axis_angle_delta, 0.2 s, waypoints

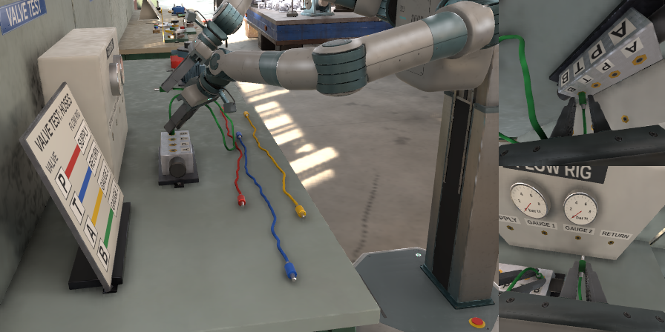R 814 -107 177, 71 0 -70, 0 -100 0, 15. L 804 12 93, 55 -46 -70, 64 77 0, 28. Base. Camera 804 1400 526, -14 -92 -38, -99 16 -2

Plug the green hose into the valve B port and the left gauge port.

right position: 0.1 0.3 -0.1; rotation: -0.11 0.93 -0.36 0.1; gripper: 0.0
left position: -0.2 0.3 0.0; rotation: 0.19 0.96 0.19 0.1; gripper: 2.9
base: 0.0 0.0 0.0
